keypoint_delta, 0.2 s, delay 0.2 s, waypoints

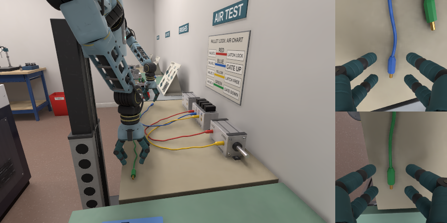R -119 361 547, 0 100 0, 99 0 11, 41, tips 19 -29 131, 19 28 131, -19 29 131, -19 -28 131. L -120 362 1295, 0 100 0, -97 0 25, 40, tips 19 29 131, 19 -28 131, -19 -28 131, -19 28 131. Base. Camera 418, 0 33 94, 100 0 0

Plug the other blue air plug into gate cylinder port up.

R499500501497500499506500500t500499500i500501500r500499500 L499537501515500496483500499t500491500i500508500m500508500r500492500 B500500500
